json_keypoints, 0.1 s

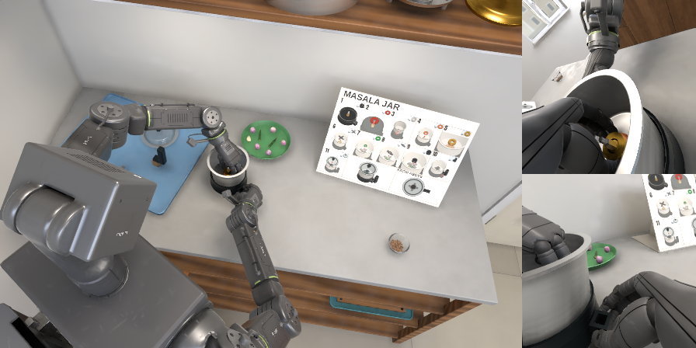R 525 130 24, 18 68 -71, 97 -25 0, 16, tips 13 23 104, 20 52 105, 5 52 105, -8 36 47, -18 35 43. L 543 206 53, 0 1 -100, 4 100 1, 29, tips 12 -19 105, 20 -61 106, 6 -59 105, -8 -36 47, -18 -35 43. Base. Camera 43 -269 1082, 45 31 -83, 62 -78 5
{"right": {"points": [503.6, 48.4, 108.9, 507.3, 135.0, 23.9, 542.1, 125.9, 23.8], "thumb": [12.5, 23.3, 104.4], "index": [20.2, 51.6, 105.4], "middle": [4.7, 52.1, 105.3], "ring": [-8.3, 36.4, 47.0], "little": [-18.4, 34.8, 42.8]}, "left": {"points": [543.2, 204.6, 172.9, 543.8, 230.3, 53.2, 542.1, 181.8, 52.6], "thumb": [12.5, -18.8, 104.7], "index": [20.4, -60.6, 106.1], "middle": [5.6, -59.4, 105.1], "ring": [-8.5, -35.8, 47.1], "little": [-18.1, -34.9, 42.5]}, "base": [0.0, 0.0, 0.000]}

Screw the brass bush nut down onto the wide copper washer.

{"right": {"points": [503.4, 48.6, 109.1, 514.3, 133.2, 24.0, 534.8, 127.9, 24.0], "thumb": [14.6, 42.2, 98.4], "index": [18.4, 41.6, 101.6], "middle": [4.5, 44.0, 102.1], "ring": [-8.3, 36.6, 46.7], "little": [-18.1, 34.9, 42.9]}, "left": {"points": [541.6, 206.0, 173.0, 528.4, 229.0, 53.1, 555.3, 184.1, 53.0], "thumb": [12.7, -17.4, 104.5], "index": [20.5, -61.8, 105.9], "middle": [5.6, -62.4, 105.1], "ring": [-8.6, -36.0, 47.0], "little": [-17.8, -34.9, 42.4]}, "base": [0.1, 0.0, -0.001]}
